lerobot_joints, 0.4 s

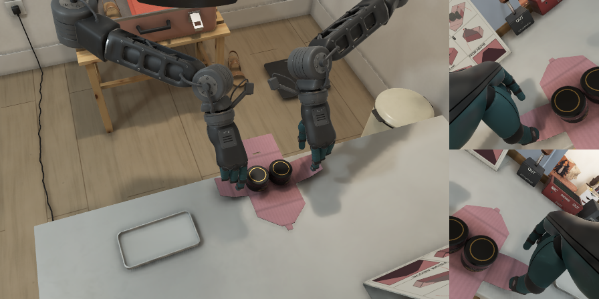R joints 92 1 -96 67 64 -62 57, 632 131 909, 1 0 -100, 95 31 1, 33, tips 15 14 124, 15 80 125, 6 43 74, -10 40 65. L joints 97 64 -101 111 56 -70 72, 577 309 908, 1 0 -100, -96 -29 -1, 34, tips 15 -13 124, 15 -80 125, 7 -44 72, -10 -41 65. Torso joints 249. Base. Camera 1182 97 1723, -61 1 -80, 0 100 1
{"right_j1.pos": 92.1, "right_j2.pos": 0.9, "right_j3.pos": -96.3, "right_j4.pos": 67.2, "right_j5.pos": 63.5, "right_j6.pos": -61.8, "right_j7.pos": 57.2, "right_grip.pos": 35, "right_thumb_x.pos": 15.3, "right_thumb_y.pos": 13.5, "right_thumb_z.pos": 124.1, "right_index_x.pos": 15.0, "right_index_y.pos": 80.5, "right_index_z.pos": 125.2, "right_middle_x.pos": 6.4, "right_middle_y.pos": 43.1, "right_middle_z.pos": 73.6, "right_ring_x.pos": -10.1, "right_ring_y.pos": 39.8, "right_ring_z.pos": 64.9, "left_j1.pos": 96.8, "left_j2.pos": 63.9, "left_j3.pos": -101.1, "left_j4.pos": 111.0, "left_j5.pos": 55.5, "left_j6.pos": -69.7, "left_j7.pos": 72.3, "left_grip.pos": 35, "left_thumb_x.pos": 14.9, "left_thumb_y.pos": -13.4, "left_thumb_z.pos": 124.2, "left_index_x.pos": 15.1, "left_index_y.pos": -80.2, "left_index_z.pos": 125.5, "left_middle_x.pos": 6.6, "left_middle_y.pos": -43.8, "left_middle_z.pos": 72.5, "left_ring_x.pos": -10.1, "left_ring_y.pos": -40.5, "left_ring_z.pos": 64.6, "t1.pos": 248.9, "forward.pos": 0.0, "left.pos": 0.0, "turn_left.pos": 0.0}

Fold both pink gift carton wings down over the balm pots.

{"right_j1.pos": 91.2, "right_j2.pos": 4.3, "right_j3.pos": -95.2, "right_j4.pos": 70.7, "right_j5.pos": 63.8, "right_j6.pos": -60.4, "right_j7.pos": 58.3, "right_grip.pos": 40, "right_thumb_x.pos": 15.2, "right_thumb_y.pos": 8.0, "right_thumb_z.pos": 124.1, "right_index_x.pos": 15.1, "right_index_y.pos": 85.5, "right_index_z.pos": 125.3, "right_middle_x.pos": 6.4, "right_middle_y.pos": 43.2, "right_middle_z.pos": 73.8, "right_ring_x.pos": -10.1, "right_ring_y.pos": 40.0, "right_ring_z.pos": 66.3, "left_j1.pos": 96.2, "left_j2.pos": 66.7, "left_j3.pos": -100.7, "left_j4.pos": 111.3, "left_j5.pos": 57.0, "left_j6.pos": -63.6, "left_j7.pos": 65.2, "left_grip.pos": 41, "left_thumb_x.pos": 14.9, "left_thumb_y.pos": -7.9, "left_thumb_z.pos": 124.3, "left_index_x.pos": 15.1, "left_index_y.pos": -86.4, "left_index_z.pos": 125.5, "left_middle_x.pos": 6.6, "left_middle_y.pos": -43.8, "left_middle_z.pos": 74.1, "left_ring_x.pos": -10.1, "left_ring_y.pos": -40.3, "left_ring_z.pos": 65.9, "t1.pos": 248.9, "forward.pos": 0.0, "left.pos": 0.0, "turn_left.pos": 0.0}
